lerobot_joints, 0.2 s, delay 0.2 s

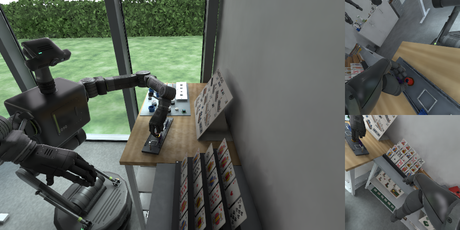R joints 85 64 -32 112 -90 99 -165, 450 -300 232, 1 0 -100, 88 48 1, 96, tips 15 -12 123, 21 106 124, 4 106 125, -13 107 122, -28 104 102. L joints 97 48 -83 90 118 -77 -65, 497 173 48, 4 4 -100, 25 97 5, 15, tips 14 -34 124, 24 -64 126, 7 -63 125, -10 -41 63, -21 -39 57. Torso joints 182. Base. Camera 837 -506 654, -29 78 -55, 94 33 -3
{"right_j1.pos": 85.5, "right_j2.pos": 64.0, "right_j3.pos": -31.8, "right_j4.pos": 111.6, "right_j5.pos": -89.7, "right_j6.pos": 98.7, "right_j7.pos": -164.9, "right_grip.pos": 100, "right_thumb_x.pos": 15.0, "right_thumb_y.pos": -12.0, "right_thumb_z.pos": 123.1, "right_index_x.pos": 21.1, "right_index_y.pos": 105.7, "right_index_z.pos": 124.2, "right_middle_x.pos": 4.0, "right_middle_y.pos": 106.2, "right_middle_z.pos": 125.3, "right_ring_x.pos": -12.5, "right_ring_y.pos": 106.7, "right_ring_z.pos": 121.6, "right_little_x.pos": -28.1, "right_little_y.pos": 104.4, "right_little_z.pos": 102.2, "left_j1.pos": 96.7, "left_j2.pos": 47.7, "left_j3.pos": -83.2, "left_j4.pos": 90.4, "left_j5.pos": 118.2, "left_j6.pos": -77.5, "left_j7.pos": -64.7, "left_grip.pos": 16, "left_thumb_x.pos": 13.6, "left_thumb_y.pos": -33.8, "left_thumb_z.pos": 123.9, "left_index_x.pos": 23.8, "left_index_y.pos": -64.3, "left_index_z.pos": 125.5, "left_middle_x.pos": 6.6, "left_middle_y.pos": -63.5, "left_middle_z.pos": 125.2, "left_ring_x.pos": -9.7, "left_ring_y.pos": -41.0, "left_ring_z.pos": 63.1, "left_little_x.pos": -21.0, "left_little_y.pos": -39.0, "left_little_z.pos": 57.3, "t1.pos": 182.2, "forward.pos": 0.0, "left.pos": 0.0, "turn_left.pos": 0.0}

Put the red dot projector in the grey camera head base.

{"right_j1.pos": 85.4, "right_j2.pos": 64.0, "right_j3.pos": -31.8, "right_j4.pos": 111.6, "right_j5.pos": -89.7, "right_j6.pos": 98.7, "right_j7.pos": -164.9, "right_grip.pos": 100, "right_thumb_x.pos": 14.9, "right_thumb_y.pos": -11.9, "right_thumb_z.pos": 123.1, "right_index_x.pos": 21.1, "right_index_y.pos": 105.6, "right_index_z.pos": 124.3, "right_middle_x.pos": 3.9, "right_middle_y.pos": 106.2, "right_middle_z.pos": 125.3, "right_ring_x.pos": -12.6, "right_ring_y.pos": 106.7, "right_ring_z.pos": 121.6, "right_little_x.pos": -28.2, "right_little_y.pos": 104.3, "right_little_z.pos": 102.2, "left_j1.pos": 95.3, "left_j2.pos": 49.0, "left_j3.pos": -82.6, "left_j4.pos": 89.8, "left_j5.pos": 120.5, "left_j6.pos": -78.4, "left_j7.pos": -66.1, "left_grip.pos": 34, "left_thumb_x.pos": 15.0, "left_thumb_y.pos": -22.2, "left_thumb_z.pos": 124.5, "left_index_x.pos": 24.0, "left_index_y.pos": -68.8, "left_index_z.pos": 125.7, "left_middle_x.pos": 6.6, "left_middle_y.pos": -69.7, "left_middle_z.pos": 125.3, "left_ring_x.pos": -9.7, "left_ring_y.pos": -40.0, "left_ring_z.pos": 65.4, "left_little_x.pos": -20.5, "left_little_y.pos": -38.9, "left_little_z.pos": 58.5, "t1.pos": 182.1, "forward.pos": 0.1, "left.pos": -0.2, "turn_left.pos": 0.0}
